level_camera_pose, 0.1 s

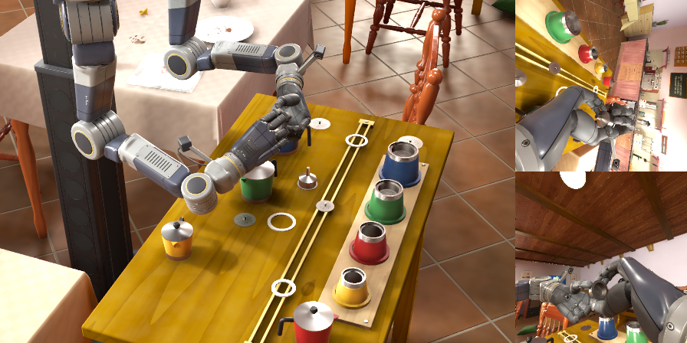R 40 932 1465, 51 19 84, 54 -83 -14, 34, tips 15 21 125, 23 70 125, 6 71 125, -10 40 66, -22 39 59. L 50 937 1481, -50 -20 -84, -57 -66 50, 27, tips 16 -25 124, 23 -67 125, 7 -67 126, -10 -43 56, -22 -42 51. Base. Camera 1159, 0 59 81, 100 0 0
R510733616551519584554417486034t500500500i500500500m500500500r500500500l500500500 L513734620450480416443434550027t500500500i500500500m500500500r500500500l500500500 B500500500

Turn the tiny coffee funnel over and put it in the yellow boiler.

R510733616551519584554417486031t500499500i501500500m500497500 L513734620450480416443434550013t501490498i499505499m500505498r500501500l501500501
